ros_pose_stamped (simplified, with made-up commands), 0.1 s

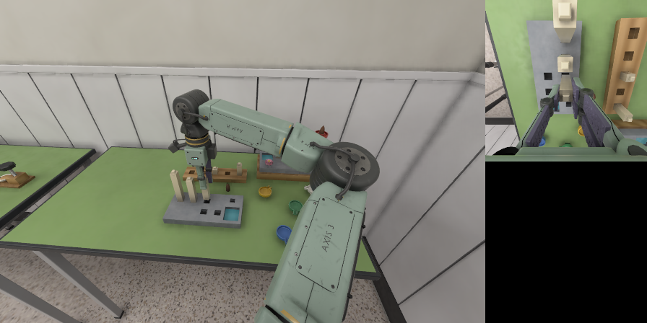R 707 70 116, 0 0 -100, 98 -18 0, 19. Base. Camera 243 -8 529, 80 -8 -59, -10 -100 0
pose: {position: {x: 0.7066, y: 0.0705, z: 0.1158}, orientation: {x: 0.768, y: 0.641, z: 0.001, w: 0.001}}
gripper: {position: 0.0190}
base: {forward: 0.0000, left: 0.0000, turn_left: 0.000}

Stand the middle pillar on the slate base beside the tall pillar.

pose: {position: {x: 0.7061, y: 0.0704, z: 0.1105}, orientation: {x: 0.768, y: 0.640, z: -0.001, w: -0.001}}
gripper: {position: 0.0104}
